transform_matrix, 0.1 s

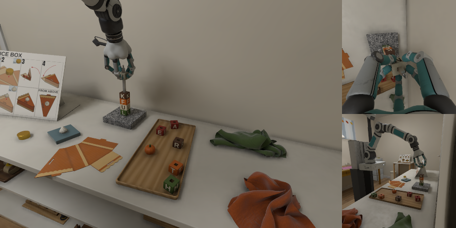R 727 -82 230, 38 4 -93, 43 -89 14, 34, tips 0 -23 146, 24 -8 147, 14 20 147, -17 21 147, -25 -8 146. Base. Camera 34 -447 431, 87 17 -45, 23 -97 7
matrix: 0.821 0.430 0.376 0.727 0.451 -0.892 0.036 -0.082 0.351 0.140 -0.926 0.230; gripper: 0.034; thumb: 0.000 -0.023 0.146; index: 0.024 -0.008 0.147; middle: 0.014 0.020 0.147; ring: -0.017 0.021 0.147; little: -0.025 -0.008 0.146
base: 0.000 0.000 0.000

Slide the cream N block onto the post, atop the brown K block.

matrix: 0.772 0.412 0.484 0.726 0.435 -0.897 0.070 -0.083 0.464 0.157 -0.872 0.228; gripper: 0.019; thumb: 0.000 -0.022 0.145; index: 0.022 -0.005 0.146; middle: 0.010 0.017 0.145; ring: -0.013 0.016 0.144; little: -0.022 -0.005 0.145
